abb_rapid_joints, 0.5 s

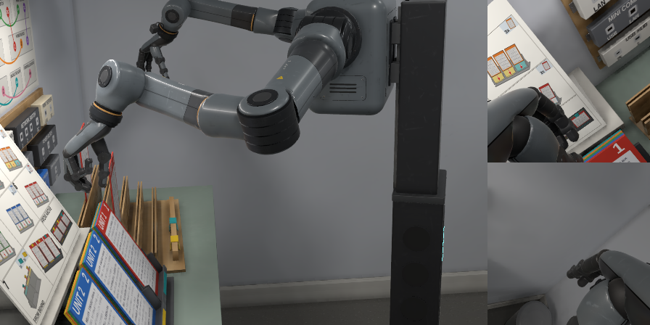R joints 58 61 -34 61 -128 71 -149, 723 -394 357, 0 0 -100, 91 -42 0, 96, tips 17 -13 122, 29 106 123, 6 107 125, -18 107 121. L joints 4 71 -11 121 48 -79 57, 516 384 266, -15 -7 -99, -92 -36 16, 14, tips 17 -31 124, 25 -62 125, 6 -62 124, -13 -41 65. Torso joints 767. Base. Camera -176 1572 689, 29 -92 -28, -96 -29 -4
T_ROB_R: MoveAbsJ [57.7,61.0,-34.3,61.3,-127.5,71.1,-148.7], vmax, fine, tool0;
T_ROB_R: g_MoveTo 96.0;
T_ROB_R: Set_thumb [16.9,-12.7,121.9];
T_ROB_R: Set_index [29.1,106.0,123.5];
T_ROB_R: Set_middle [5.6,107.0,124.6];
T_ROB_R: Set_ring [-18.0,106.8,121.1];
T_ROB_L: MoveAbsJ [4.4,70.8,-10.6,121.1,47.7,-78.9,57.1], vmax, fine, tool0;
T_ROB_L: g_MoveTo 14.2;
T_ROB_L: Set_thumb [16.8,-31.3,123.8];
T_ROB_L: Set_index [24.9,-62.2,124.9];
T_ROB_L: Set_middle [5.6,-61.7,124.3];
T_ROB_L: Set_ring [-13.2,-40.7,65.1];
Set_torso [767.1];
Set_base [0.0,0.0,0.0];

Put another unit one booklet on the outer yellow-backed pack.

T_ROB_R: MoveAbsJ [57.7,61.0,-34.3,61.4,-127.5,71.1,-148.6], vmax, fine, tool0;
T_ROB_L: MoveAbsJ [16.0,63.9,-26.9,129.8,24.7,-86.6,73.2], vmax, fine, tool0;
T_ROB_L: g_MoveTo 14.3;
T_ROB_L: Set_thumb [16.7,-31.5,123.9];
T_ROB_L: Set_index [24.8,-62.1,124.9];
T_ROB_L: Set_middle [5.6,-61.3,124.3];
T_ROB_L: Set_ring [-13.2,-40.6,66.5];
Set_base [0.1,0.2,0.0];
